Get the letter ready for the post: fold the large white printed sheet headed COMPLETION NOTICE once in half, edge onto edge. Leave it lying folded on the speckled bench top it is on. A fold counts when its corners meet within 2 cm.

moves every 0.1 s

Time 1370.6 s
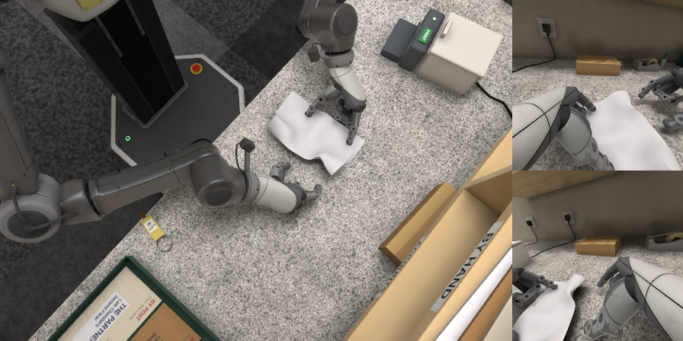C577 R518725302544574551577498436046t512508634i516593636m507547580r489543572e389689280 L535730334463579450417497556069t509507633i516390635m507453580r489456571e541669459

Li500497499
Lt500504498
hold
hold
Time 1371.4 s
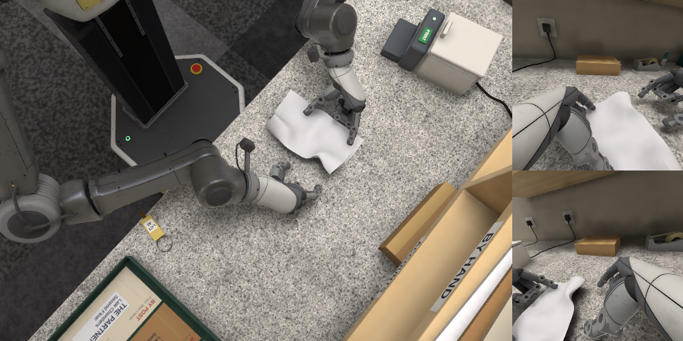C577 R518725302544574551577498436046t512508634i516593636m507547580r489543572e389689280 L535730334463579450417497556073t509510633i516388634m507453580r489456571e541669459

Lt501496501i500503501
Lt501495501i500504501
Li500506502
Li500506502
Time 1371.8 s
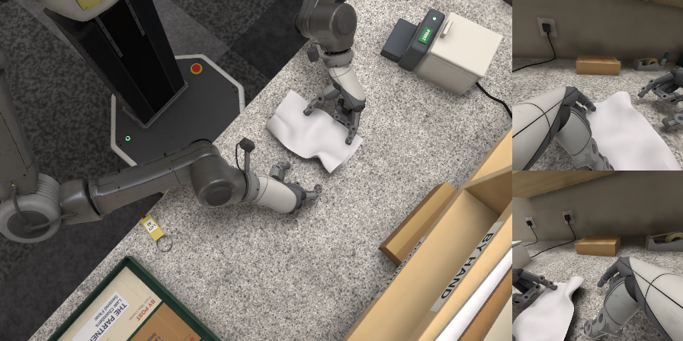C577 R518725303544574551577498436046t512508634i516593636m507547580r489543572e389689280 L535730334463579450417497556071t509509633i517391635m507453580r489456571e541669459

Li500506502
Li500506501
hold
Li499503500
hold
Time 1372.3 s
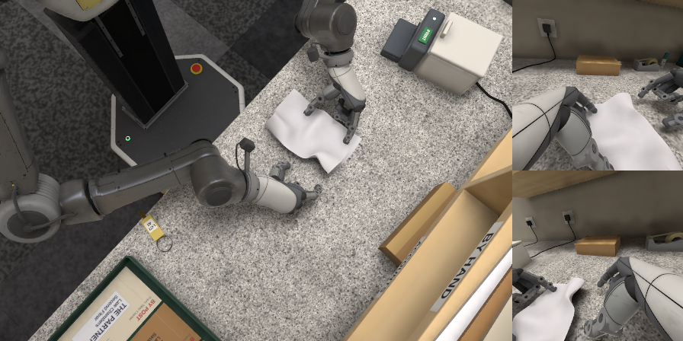C577 R518725303544574551577498436046t512508634i516593636m507547580r489543572e389689280 L535730334464579450417497556067t509509633i517397636m507453580r489456571e541669459

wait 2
Li499503501
hold
Li499504501
Li499503500
hold
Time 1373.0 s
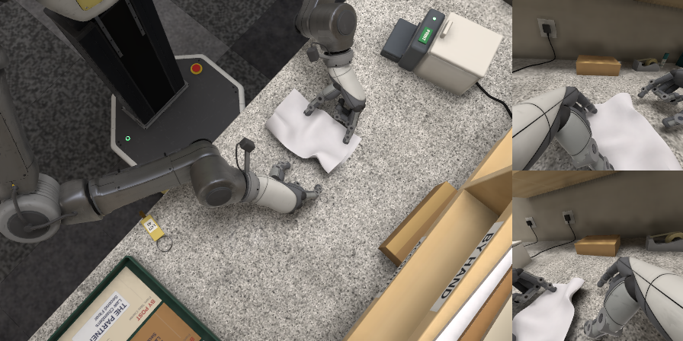C577 R518725303544574551577498436046t512508634i516593636m507547580r489543572e389689280 L535730334464579450417497556067t509508633i517397637m507453580r489456571e541669459

Li498501500
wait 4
Li499500500
hold
hold
Li499499499
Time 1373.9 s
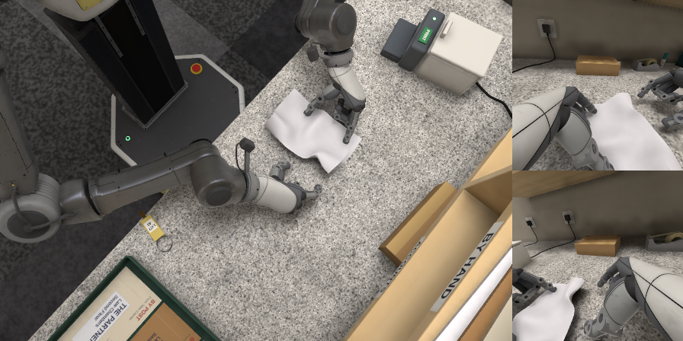C577 R518725303544574551577498436046t512508634i516593636m507547580r489543572e389689280 L535730334464579450417497556066t509508633i516397637m507453580r489456571e541669459

Li499498499
Li499497499
hold
Li499499500
